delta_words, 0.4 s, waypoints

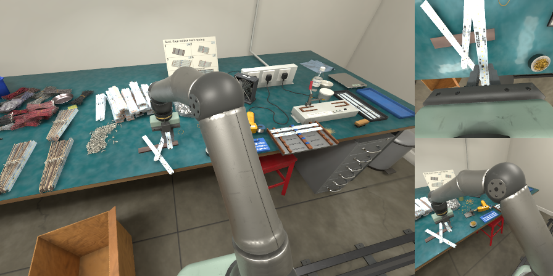R -167 544 551, 0 100 -3, 97 0 25, 20. Base. Camera 641, 0 70 72, 100 0 0

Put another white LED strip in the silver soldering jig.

R right 136 up 11 away 20 tipaway 1 cw 22 tipright 1 close 20
